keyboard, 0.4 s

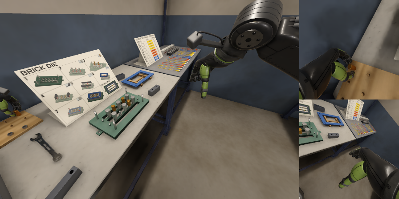R 184 211 349, 0 100 0, 0 0 100, 96, tips 15 -12 123, 21 106 124, 4 106 125, -13 107 122, -28 104 102. L -714 399 401, -6 100 4, 44 6 -90, 30, tips 15 -24 124, 24 -69 125, 7 -69 125, -10 -40 66, -22 -39 60. Base. Camera 442, 0 62 78, 100 0 0

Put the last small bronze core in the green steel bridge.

L> x11 thumb 0 -6 0 index 0 7 0 middle 0 4 0
